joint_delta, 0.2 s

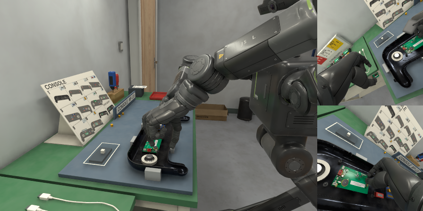R joints 96 5 -104 91 -126 83 -77, 508 55 51, 3 -1 -100, 98 -17 3, 0, tips 15 37 125, 16 56 126, 6 44 72, -10 40 65, -21 39 58. L joints -9 130 6 128 79 -35 65, 420 310 166, 0 0 -100, -100 0 0, 25, tips 15 -19 125, 15 -74 126, 7 -44 74, -10 -40 66, -21 -39 60. Torso joints 274. Base. Camera 354 758 428, 16 -93 -32, -98 -17 1

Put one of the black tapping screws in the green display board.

R496507503499507492495500t500502500i500497499m500500500r500500500l500500501 L500500500500500500500501t500500500i500499500m500500500r500500499l500500500 B500500500
